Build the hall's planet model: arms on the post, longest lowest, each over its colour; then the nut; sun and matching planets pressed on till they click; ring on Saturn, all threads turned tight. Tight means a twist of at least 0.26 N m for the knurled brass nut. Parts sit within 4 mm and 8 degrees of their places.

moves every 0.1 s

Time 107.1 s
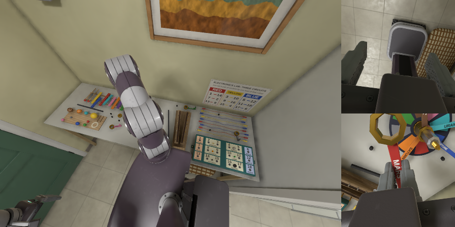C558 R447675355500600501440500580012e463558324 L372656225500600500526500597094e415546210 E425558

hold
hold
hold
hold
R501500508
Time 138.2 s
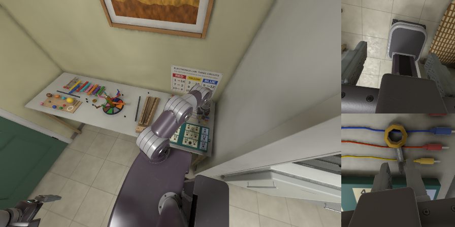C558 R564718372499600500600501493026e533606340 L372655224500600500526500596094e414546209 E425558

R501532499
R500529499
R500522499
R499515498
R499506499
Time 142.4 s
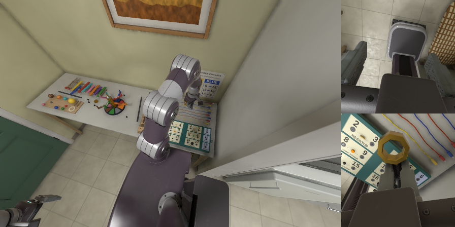C558 R535675372501600500580500560012e512565334 L371655224499600500526500597094e415546209 E425558

B533500499
B539500499
B544500499
B549500500
B554500500
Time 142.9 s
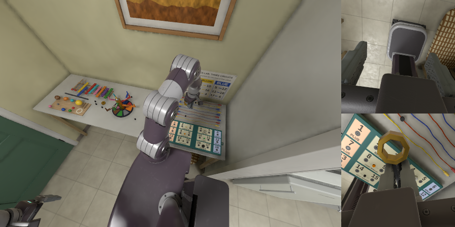C558 R536675372501600500580500560012e514565333 L372655224500600500526500596094e417546208 E425558

B559500500
B563500499
B566499499
B568499499
B570500499
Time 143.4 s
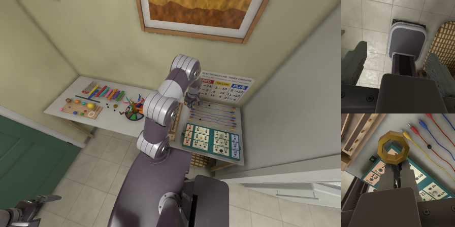C558 R536675372501600500580499560012e512565334 L372655224500600500526500596094e415546209 E425558

B572500499
B573500500
B574500500
B573500499
B572500499
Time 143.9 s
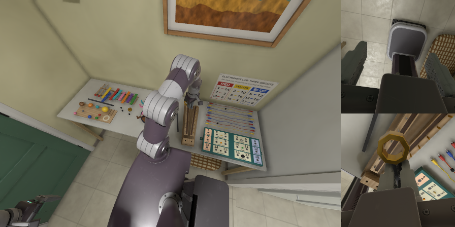C558 R536675372501600500580499560012e516565333 L372656224500600500526500596094e419546208 E425558

B570500499
B569500499
B566500499
B562500500
B558499500
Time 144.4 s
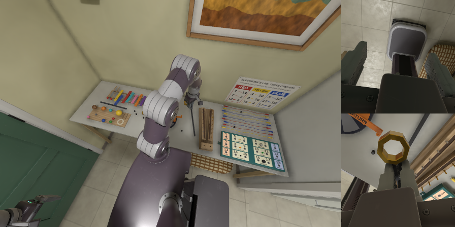C558 R536675372501600500580499560012e516565333 L372656224500600500526500596094e418546208 E425558

B554499499
B549500499
B543500500
B538500500
B532500499
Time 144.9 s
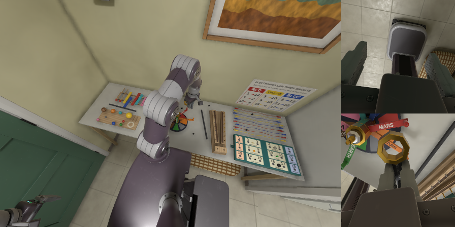C558 R536675372501600500580499560012e514565333 L372656224500600500526500596094e417546208 E425558

B525500499
B519500500
B512500500
B506500500
hold
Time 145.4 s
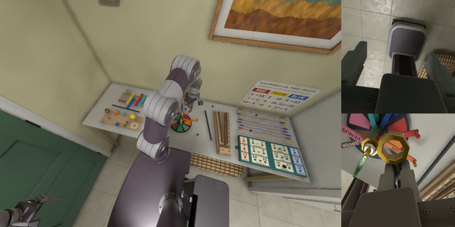C558 R536675372501600500580499560012e513565334 L372656224500600500526500596094e416546209 E425558

hold
hold
hold
hold
R495500492
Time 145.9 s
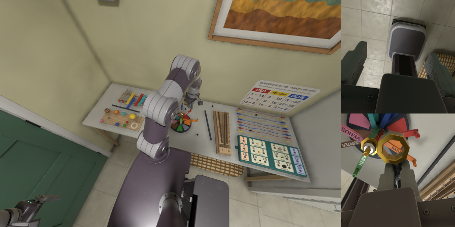C558 R536675372501600500580499560012e512565334 L372656224500600500526500596094e415546209 E425558

R491502484
R486503476
R482505471500500501500
R485511476
R490518485
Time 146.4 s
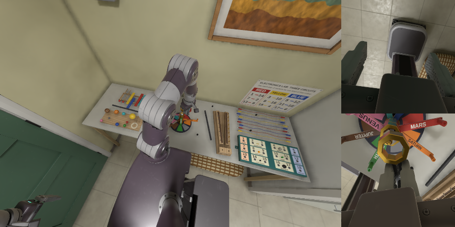C558 R528680360500600500580500560012e510562331 L372656225500600500526500597094e415546209 E425558

R495523492
R499523497
R501518499
R501511499
R500508498
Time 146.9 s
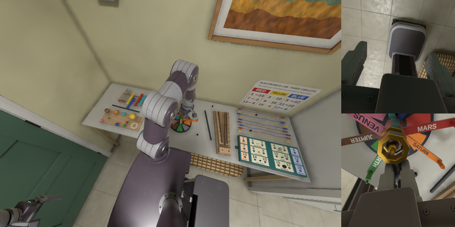C558 R527690359500600500580500560012e512569334 L372655224500600500526500596094e415546209 E425558

R499508499
R500508500
R500507499
R500504499
hold
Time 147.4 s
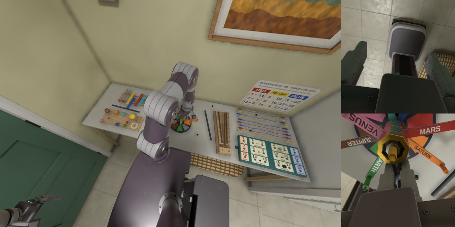C558 R527694359500600499580500560012e513573336 L372655224500600500526500596094e415546209 E425558

hold
hold
hold
R500499499500500500513
hold
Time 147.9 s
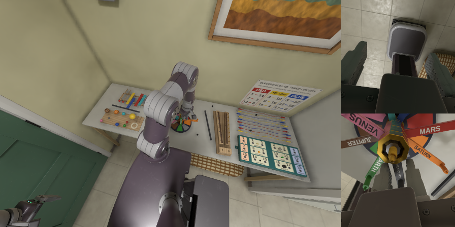C558 R527694359500600500580500560026e513573336 L372655224500600500526500596094e415546209 E425558

hold
hold
R500494499
R500485499
R500473499
R499462499
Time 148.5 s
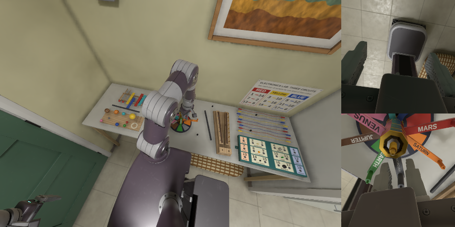C558 R527688359500600500580500560025e511568333 L372655224500600500526500596094e415546209 E425558

R495464500500498500521
R487475504500497500500
R477493508500495501540
R467510512500493501534
R460521516500492500527
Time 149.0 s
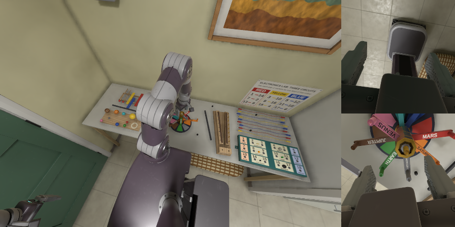C558 R518679363500600500576500565080e504562332 L372655225500600500526500596094e415546209 E425558

R455527517500491500500
R457525515500491501500
R465520512501492501500
R473515509501494501500
R477513508501495501500
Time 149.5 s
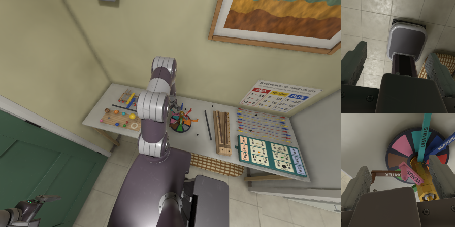C558 R499691371500600500565500576092e493571342 L372656224500600500526500596094e415546209 E425558

R473516510501494500500
R464522513500493500500
R457525515500491501500
R457525516501491501500
R464521513501492501500
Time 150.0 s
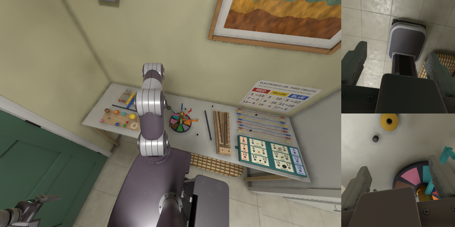C558 R480703379501600500554500584092e480583350 L372656224500600500526500596094e415546209 E425558

R474515508501494501500
R485507504
R495502501
R500500500500500500500
hold
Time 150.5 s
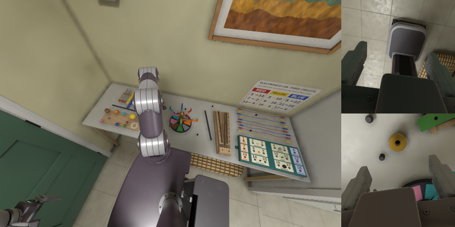C558 R472708381500600500550500587092e475588352 L372656224500600500526500597094e415546209 E425558

hold
hold
R498508500500500500483
R496518501500500500460
R495528503501500500460
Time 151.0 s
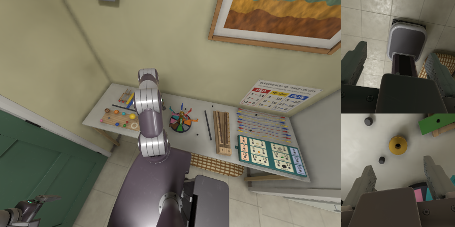C558 R472711382500600499550500587077e474592353 L372656224500600500526500596094e415546209 E425558

R495533503501500500488
R497533501
R499528500
R500520499
R500513498
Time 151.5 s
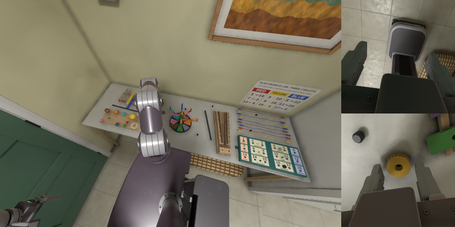C558 R470728383501600500550500587050e473607356 L372656224500600500526500596094e415546209 E425558

R500506499
hold
R501499500
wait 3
R501498499
hold
hold
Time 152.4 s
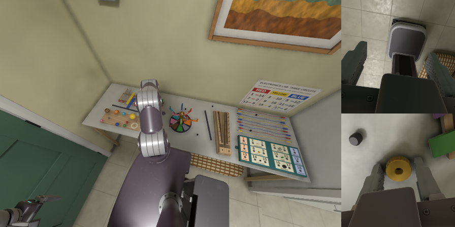C558 R470730383501600500550500587050e473609356 L372656224500600500526500596094e415546209 E425558

hold
R501499500500500501484
hold
R500498499500500500500
hold
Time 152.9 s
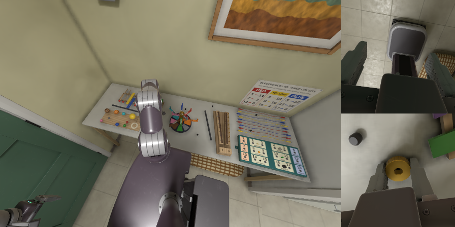C558 R470730383500600500550500587037e473609356 L372656224500600500526500596094e415546209 E425558

hold
R501499499500500500496
R501494499
R501484499
R501473499500499500500
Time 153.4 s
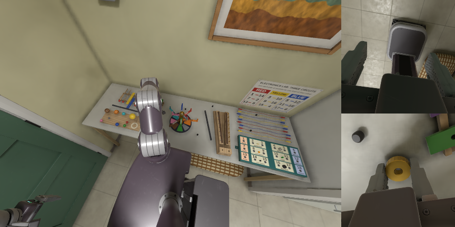C558 R470726383500600500549500587037e473606355 L372656224500600500526500596094e415546208 E425558

R502463498
R506455497500496500500
R511450495500491500500
R517447493499487500500
R522444491499484500500
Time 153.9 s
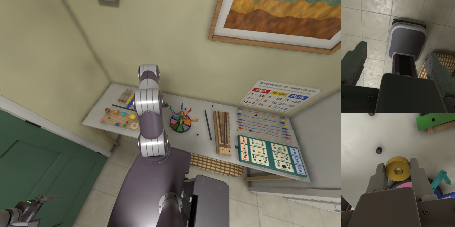C558 R475700381500600501536499593037e477584350 L372656224500600500526500596094e415546209 E425558

R528446489499480500500
R535452486499474499500
R539464484499471499500
R538479485500472499500
R533491487500476499500
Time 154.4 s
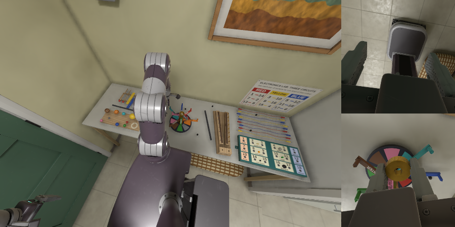C558 R493682374500600501489499599037e488565340 L372656225500600500526500597094e415546209 E425558

R526497490499481499500
R526497489499481500500
R534493486500474500500
R541487483501469499500
R543480483500469499500
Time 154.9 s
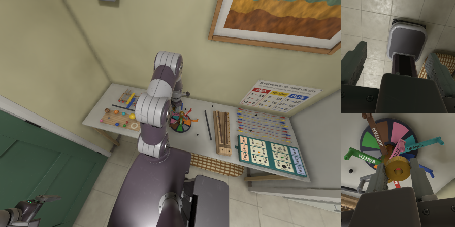C558 R510678367500600501446499584037e498562335 L372656224500600500526500596094e415546209 E425558

R536478485500474499500
R525482489500481499500
R514489494499489499500
R506495498
R501498499500499500500
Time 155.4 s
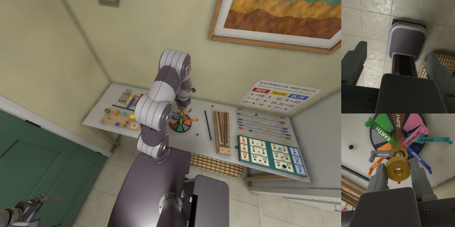C558 R520672364500600500427500568037e503557329 L372655224500600500526500596094e415546209 E425558

hold
hold
hold
hold
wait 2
R500499499
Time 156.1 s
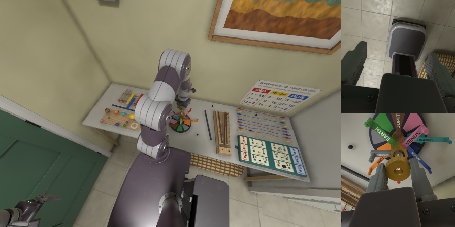C558 R519672364500600500427500568037e503557329 L372655224500600500526500596094e415546209 E425558

hold
R500499499
hold
R500500500
R503507502
R505515505499500500500
R506521505
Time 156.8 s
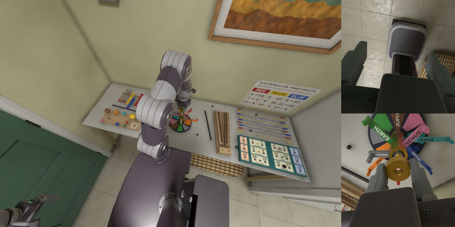C558 R520675365500600500427500568037e505560332 L372656225500600500526500596094e415546209 E425558

R505523504
R503519502
R501513499
R500509498
R500508498
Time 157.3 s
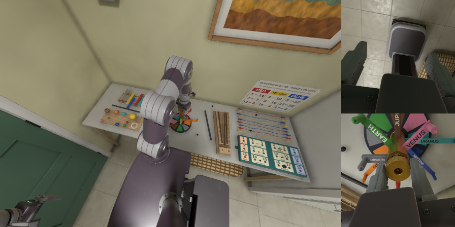C558 R522685367500600499427501568037e507567336 L372655224500600500526500596094e415546209 E425558

R500509499
R500508499
R500504499
hold
hold
